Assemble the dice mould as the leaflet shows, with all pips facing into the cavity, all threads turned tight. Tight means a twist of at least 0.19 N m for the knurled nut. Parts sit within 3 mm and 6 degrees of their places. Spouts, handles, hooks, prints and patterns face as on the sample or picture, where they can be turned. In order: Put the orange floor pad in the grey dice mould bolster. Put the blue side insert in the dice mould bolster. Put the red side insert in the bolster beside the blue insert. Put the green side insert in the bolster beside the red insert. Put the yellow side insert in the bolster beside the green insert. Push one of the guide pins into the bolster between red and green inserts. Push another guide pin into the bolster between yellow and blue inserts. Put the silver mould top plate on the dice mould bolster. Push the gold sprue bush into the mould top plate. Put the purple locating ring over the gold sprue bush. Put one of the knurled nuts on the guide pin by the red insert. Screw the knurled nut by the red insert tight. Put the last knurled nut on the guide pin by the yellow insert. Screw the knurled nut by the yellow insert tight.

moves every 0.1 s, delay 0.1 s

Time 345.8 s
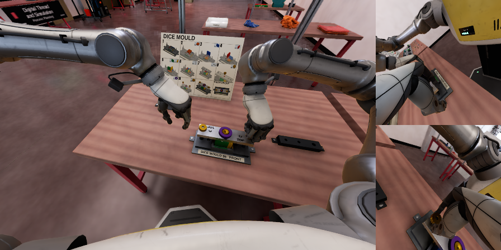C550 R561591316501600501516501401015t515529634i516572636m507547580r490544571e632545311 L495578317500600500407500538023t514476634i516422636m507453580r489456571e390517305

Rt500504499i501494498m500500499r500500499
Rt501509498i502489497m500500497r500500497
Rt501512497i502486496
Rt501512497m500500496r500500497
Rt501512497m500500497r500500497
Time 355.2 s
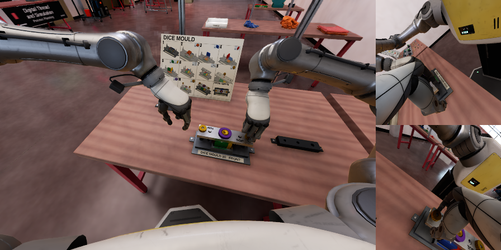C550 R560592319500600500481499402028t514521634i516582635m507547580r489544571e637547306 L495579317500600500407500538023t514476634i516422636m507453580r489456571e389517306

R495499504
R495499504i501494499
R496499505
R497499505i501493499
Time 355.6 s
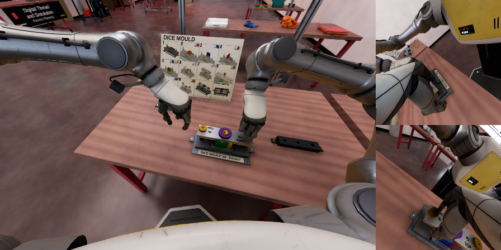C550 R559592320500600499481499402028t514521634i516582635m507547580r489544571e636548307 L495579317500600500407500538023t514476634i516422636m507453580r489456571e390517306

R498499505e497500505
R499499506i501493500e498498504
R500499506 Le500502501
R501500505
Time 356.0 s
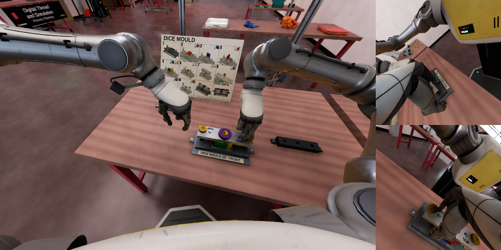C550 R558593323500600500481500402028t514521634i516582636m507547580r489544571e634549309 L495580317500600501407500538023t514476634i516422636m507453580r489456571e390518306

R502500505i502492499
R503499506
R503500506
R504499505
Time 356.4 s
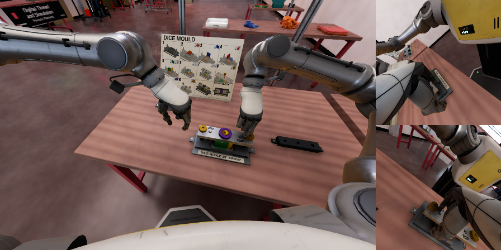C550 R558592325500600499481499402028t514521634i516582636m507547580r489544571e634549310 L495579317500600500407500538023t514476634i516422636m507453580r489456571e390518306

R506499505
R507499504i502491499
R507500503
R507500501i501499500
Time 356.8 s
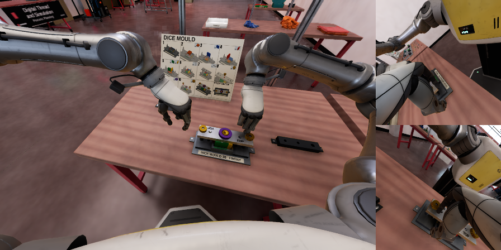C550 R560592327500600500481499402024t514521634i517574635m507547580r489544571e634549309 L495580317500600500407500538023t514476634i516422636m507453580r489456571e390518305

R506499500i499505501
R505499499i499507501
R505499499i499508501
R506500498i499508500
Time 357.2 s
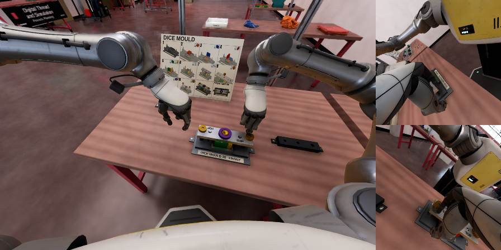C550 R563592328500600500481500402025t514521634i517576635m507547580r489544571e635548308 L495580317500600500407500538023t514476634i516422636m507453580r489456571e390518305

R506500497i499508500
R505500495i499508500
R505500495i499509501
R505500494
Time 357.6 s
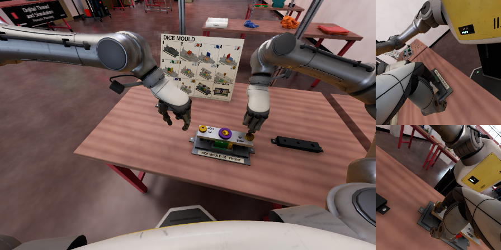C550 R565592327500600500481500402025t514521634i516577634m507547580r489544571e637547306 L495580317500600500407500538023t514476634i516422636m507453580r489456571e390518305

R504500493i500511501
R503499492i500511501
R502499491i500512501
R501499491i499513501
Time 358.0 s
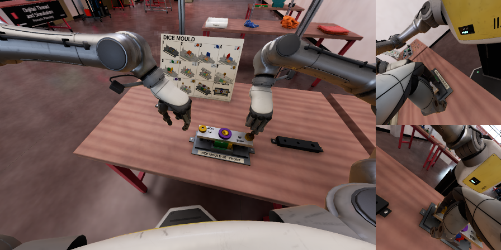C550 R566592326500600500481500402025t514521634i517577635m507547580r489544571e638547304 L495580317500600500407500538023t514476634i516422636m507453580r489456571e389518305

R499499491i499514501
R499499490i499516501
R499499489i499518501
R498499489i498519501
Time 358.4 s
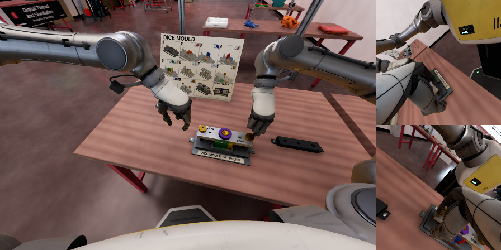C550 R567592323500600500481500402026t514521634i518580635m507547580r489544571e639546302 L495580317500600500407500538023t514476634i516422636m507453580r489456571e389517305

R495499491i498515500e499498501
R495499494i499500500
R496499495i500490500
Ri501489500
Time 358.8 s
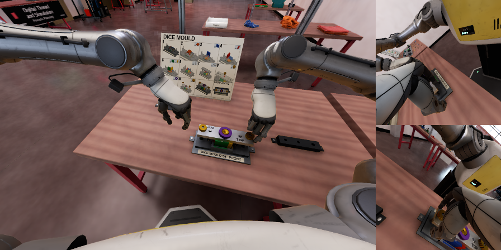C550 R566591321500600500481500402032t514521634i515592636m507547580r489544571e640544302 L495578317500600500407500538023t514476634i516422636m507453580r489456571e390517305

Ri501492499
Ri501494499
Ri500494499
Ri500495500
R499499499i500499500
R501499493i500498500
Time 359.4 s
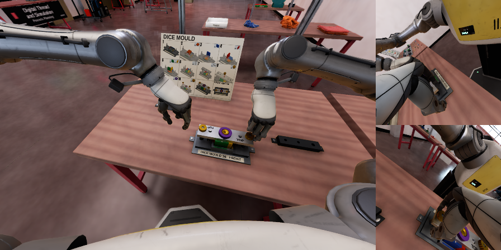C550 R566591320500600500481500402028t514521634i516584635m507547580r489544571e640544302 L495579317500600500407500538023t514476634i516422636m507453580r489456571e389517306

R502499488t500506499i500493499m500500499r500500499
R497499487t501513498i501487498m500500496r500500497
R490499491t501517497i502484497r500500497
R486500495t499496501i500503501m500500502r500500501
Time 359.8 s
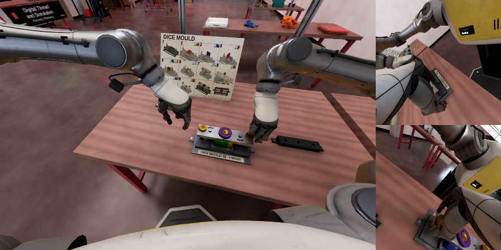C550 R565591316500600500481500402011t516532632i517571633m507547577r489544569e640544301 L495579317500600500407500538023t514476634i516422636m507453580r489456571e389517306

R485502498m500500502
R489501499t498488502i498511502m500500502
Ri499503500m500500501r500500501
Rt500499500
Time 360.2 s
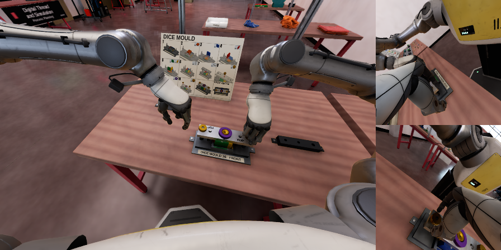C550 R561592316500600500481500402025t514522634i516580635m507547579r489544571e638545304 L495579317500600500407500538023t514476634i516422636m507453580r489456571e390517305

Ri500499500
R500500499
hold
hold
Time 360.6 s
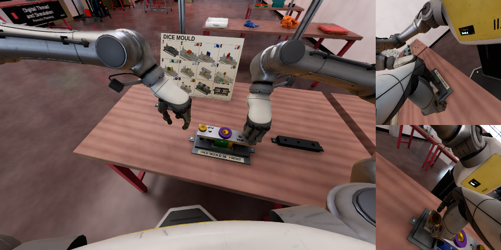C550 R561592316500600500481500402025t514522634i516580635m507547580r489544571e638545304 L495579317500600500407500538023t514476634i516422636m507453580r489456571e389517305

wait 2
R499499499t500501500i500498500
Rt501505500i500495500
hold
Rt501504500i500495500
Rt501504500i500495500
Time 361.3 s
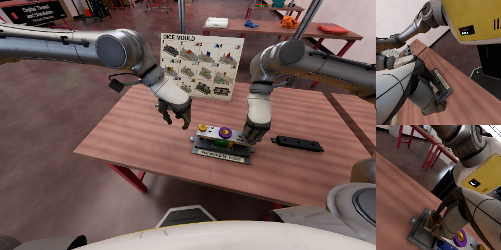C550 R561592316500600500481500402019t514526634i516576635m507547580r489544571e638545304 L495579317500600500407500538023t514476634i516422636m507453580r489456571e389517305

Ri500495500
Rt500501500i500495500
Ri500499500
R499499499501500500500t501509498i501491498m500500499r500500499
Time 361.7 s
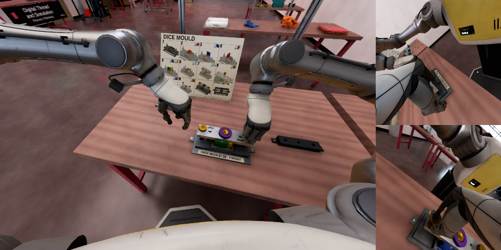C550 R561592316500600500481500402015t515527634i516572636m507547580r489544571e638545304 L495579317500600500407500538023t514476634i516422636m507453580r489456571e389517305

Rt501517496i502484495m500500496r500500497
Rt502522494i503479493
R500499499t502521494m500500497r500500497
Rt502523493i504477492m500500497r500500497
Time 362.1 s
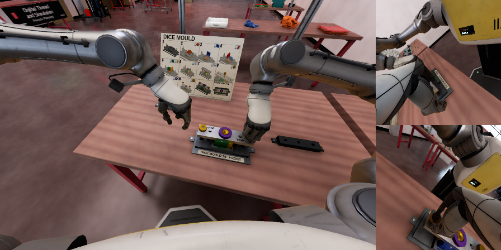C550 R561592316500600500481500402012t515530634i516570635m507547576r489544569e638545304 L495579317500600500407500538023t514476634i516422636m507453580r489456571e390517305

Rt502523493m500500497r500500497
Rt502524492i504476491m500500497r500500497
R500499499500502500500t502524492m500500497r500501497
R500499499500511500500t502524492m500500497r500501497
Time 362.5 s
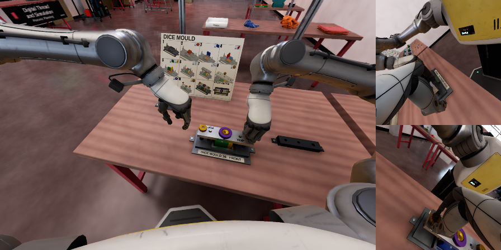C550 R561592316500600500480500402012t515530634i516570635m507547572r489544564e639545304 L495579317500600500407500538023t514476634i516422636m507453580r489456571e390517305

R500499499500520500500t502524492m500500497r500501497
R500499498500526500500t502524492m500500497
R500499499500528500500t502524492m500501498r500501498
R500499499500528501500t502524492i504477492m500501498
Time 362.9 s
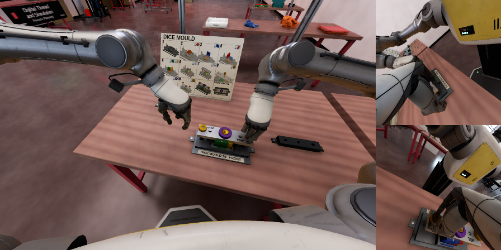C550 R561592316500600500450500414012t515530634i517569635m507548569r489545561e644542296 L495579317500600500407500538023t514476634i516422636m507453580r489456571e389517305

R500499499500526501500t502524492m500501499r500502499e513485475
R500499499500520500500t502524492
R499499499500491500500t502524492
Rt502524492
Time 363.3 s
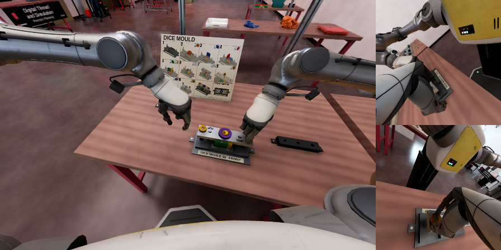C550 R561593316500600500430500428012t515530634i519569635m507548568r489547560e647539289 L495579317500600500407500538023t514476634i516422636m507453580r489456571e389518306

Rt502524492
Rt502524492
Rt502524492
R499499499500505500500t502517496i501483495
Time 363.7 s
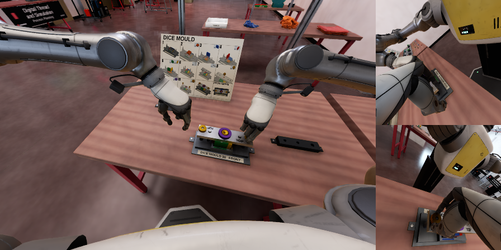C550 R561593316500600500441500419012t515530634i518569635m507548568r489547560e645541293 L495579317500600500407500538023t514476634i516422636m507453580r489456571e389518306

R499499499500512500500t501511497i500490497
R499499499500513500500t501511497
Rt502514496i501487496
Rt502517496i501485496
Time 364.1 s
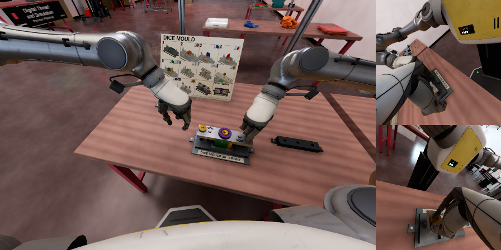C550 R561593316500600500431499428013t515529634i517569635m507548568r489547560e647539290 L495579317500600500407500538023t514476634i516422636m507453580r489456571e389518306

R499499500501501500500t502519495i502483495
Rt502522494i502481494
R499499499t503524493i503478492
Rt501512497i501489497
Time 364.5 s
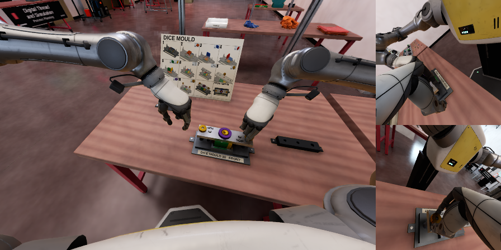C550 R561593316500600500430500428016t515528634i517571636m507548568r489547560e647539289 L495579317500600500407500538023t514476634i516422636m507453580r489456571e389518306

Rt500499500i499500500
Ri499501500
Rt500499500
Ri500501500
Rt500499500
Rt499495500i500505500m500500501
Rt499494500i500508500m500499506r500498505
Rt499497500i499506500m500498508
Ri499502500m500498508r500499506
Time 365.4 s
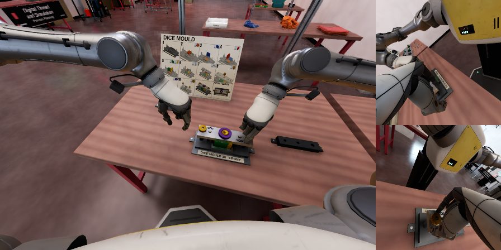C550 R561593316500600500430500429024t514523634i517579636m507547573r489545564e647539289 L495579317500600500407500538023t514476634i516422636m507453580r489456571e389518306

Rm500500506r500499506
Rr500499505
Rm499501503r500499504
Rr500499502
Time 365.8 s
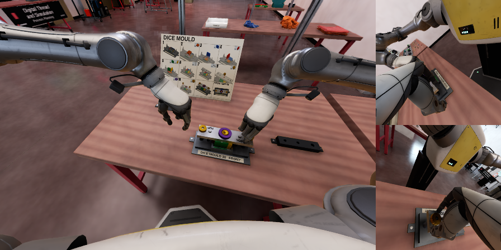C550 R561593316500600500430500429023t514523634i516578636m507547580r489544571e647539289 L495579317500600500407500538023t514476634i516422636m507453580r489456571e389518306

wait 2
Rt501504500i500495500
Rt501505500i500493500
Rt501505500i500493500
Rt501504500i500493499
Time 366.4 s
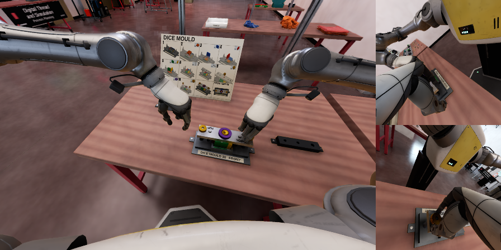C550 R561593316500600500430500429017t515527634i517574636m506547580r489543571e647539289 L495579317500600500407500538023t514476634i516422636m507453580r489456571e389518306

Rt501504500i500493499
Rt500505499i500493498
Rt501516496i502483495m500500497r500500498
Rt502526491i504473490r500500497
Rt503529489i505471488m500500496r500500497
Rt503530489i506470488m500500497r500500497
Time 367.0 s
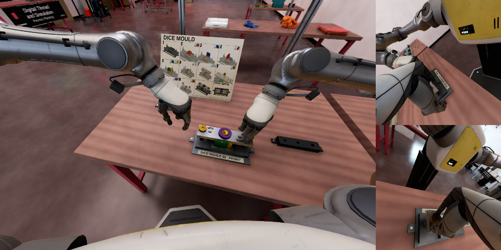C550 R561593316500600500430500428012t515530634i516569635m506547578r489543569e647539289 L495579317500600500407500538023t514476634i516422636m507453580r489456571e389518306

Rt502529490m500500497r500500497
R500499498t503529490m500500497r500500497
Rt503529489m500500497r500500497
R499499499500504500500t503530489m500500497r500501497
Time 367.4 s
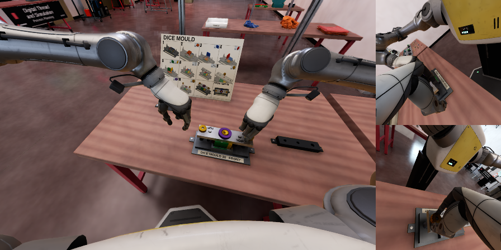C550 R561593316500600500430500428012t515530634i516569635m507547574r489543565e647539289 L495579317500600500407500538023t514476634i516422636m507453580r489456571e389518306

R500499499500512500500t503530489m500500497r500501497
R500499499500518500500t503530489m500500497
R500499499500520500500t503529489m500501497r500501498
R500499498500516500500t503530489
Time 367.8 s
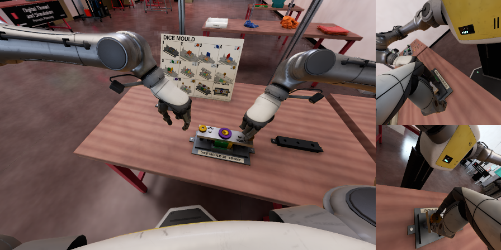C550 R561593316500600500419500441012t515530634i516569635m507547570r489544562e650536283 L495579317500600500407500538023t514476634i516422636m507453580r489456571e390518306

Rt502529489r500501499
Rt502530489r499502499
Rt502530489i505472488
Rt502530489
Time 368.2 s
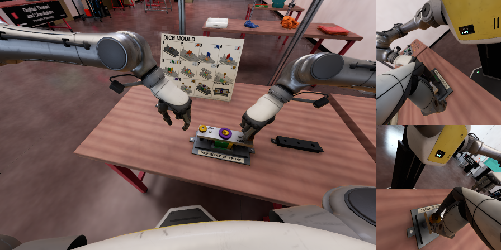C550 R560593316499600500414500450013t515529634i516568635m507548568r489546560e650534281 L495579317500600500407500538023t514476634i516422636m507453580r489456571e390518305

R501499498500505499500t502530489
R501499497500513499500t503530489
R501499496500514500500t503530489i498471487
Rt503530489
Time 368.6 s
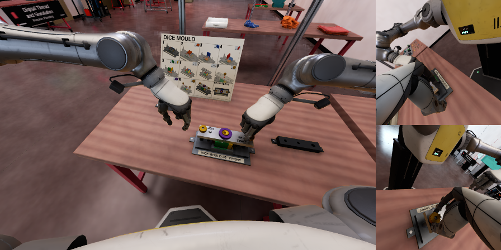C550 R560593316500600501409500459012t515530634i524568636m507548568r488547560e651532277 L495579317500600500407500538023t514476634i516422636m507453580r489456571e390517305

Rt504530489i500471488
Rt504531489i505472489
Rt504531489
R499499499500500500500t504531489
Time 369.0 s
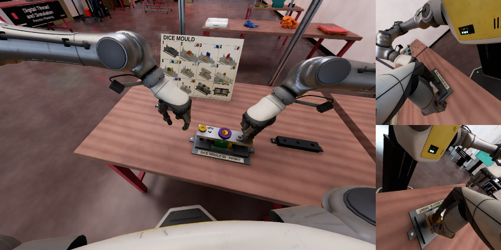C550 R560593316500600500407500462013t515529634i517568635m507548568r488547560e651531277 L495579317500600500407500538023t514476634i516422636m507453580r489456571e389518306

Rt504531489
Rt504531489
Rt504531489
Rt502519494i502482494
R500499498500501500500t500503499i500497499
R500499498500502499500t500499500i500501500
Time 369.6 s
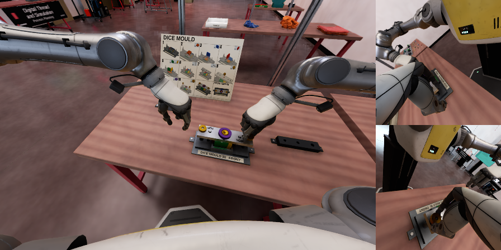C550 R560593316499600500408500462013t515529634i517569636m507548568r488547560e651532277 L495579317500600500407500538023t514476634i516422636m507453580r489456571e389518306

hold
R500499499500501500500i500501500
Rt500499500
Rt499497500i500503500
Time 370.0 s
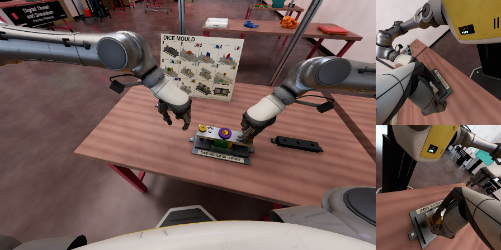C550 R561593316500600500407500463016t515527634i517571636m507548568r488547560e651531277 L495579317500600500407500538023t514476634i516422636m507453580r489456571e389518306

Rt499494500i500508500m500499505r500498504
Rt499496500m500500506r501497507
Rt500499500i499504500m500500506r501497507
Rm500500506r500499506
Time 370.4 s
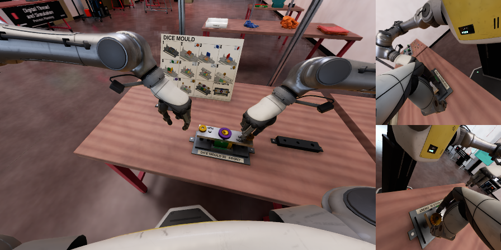C550 R561593316500600500407500463024t514523634i517578636m507547572r489545564e651531276 L495579317500600500407500538023t514476634i516422636m507453580r489456571e389518306

Ri499499500m500499505r500500504
Rm500499504r500500503
Rm500500502
Rm500500502
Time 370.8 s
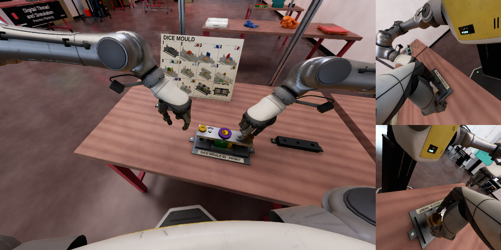C550 R561593316500600500407500463023t514523634i516579636m507547580r489544571e651531276 L495579317500600500407500538023t514476634i516422636m507453580r489456571e389518306

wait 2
R499494499
R499488499
R500480501500504500500
R502474504500508500500
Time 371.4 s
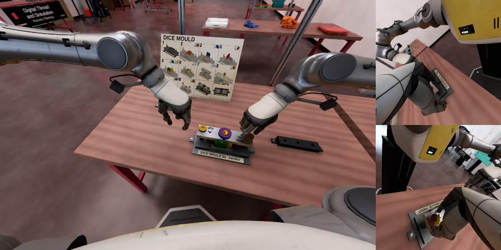C550 R561590316500600500407500464023t514523634i516578636m507546580r489544571e651530276 L495579317500600500407500538023t514476634i516422636m507453580r489456571e389518306

R507467510500517500500
R511465515500524500500
R513465519500528500500
R514468520500528500500
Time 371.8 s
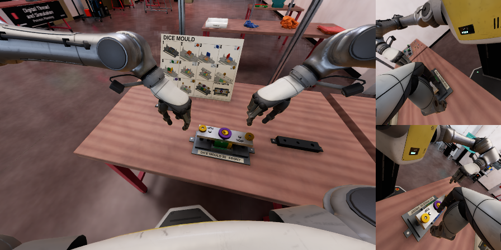C550 R565575322500600500400500495023t514523634i516578636m507546580r489544571e652520266 L495579317500600500407500538023t514476634i516422636m507453580r489456571e389518306

R513473519500523500500
R511479517500518499500
R507489511500511499500
R504497506
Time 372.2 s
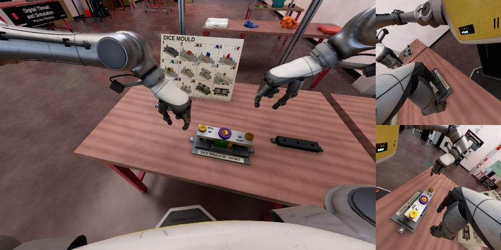C550 R569567329500600499402500521023t514523634i516578636m507546580r489544571e651517262 L495579317500600500407500538023t514476634i516422636m507453580r489456571e389518306

R501501502501501500500
hold
hold
hold
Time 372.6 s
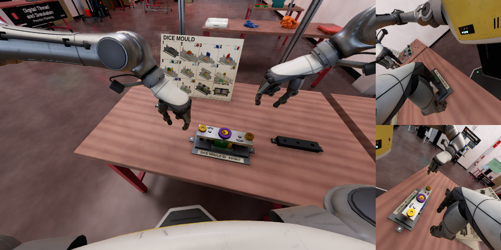C550 R570567331500600500403500523023t514523634i516578636m507546580r489544571e651517261 L495579317500600500407500538023t514476634i516422636m507453580r489456571e389518306

hold
hold
hold
hold
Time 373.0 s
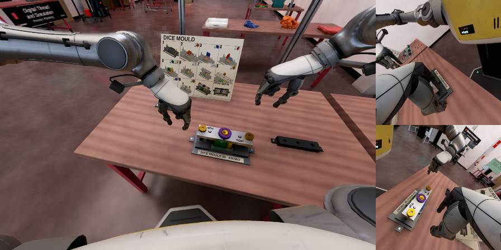C550 R570567331500600500403500523023t514523634i516578636m507546580r489544571e651517261 L495579317500600500407500538023t514476634i516422636m507453580r489456571e389518306

hold
hold
hold
hold
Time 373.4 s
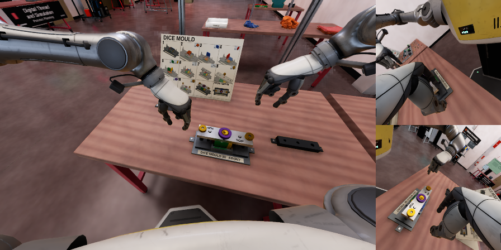C550 R570567331500600500403500523023t514523634i516578636m507546580r489544571e651517261 L495579317500600500407500538023t514476634i516422636m507453580r489456571e389518306

done
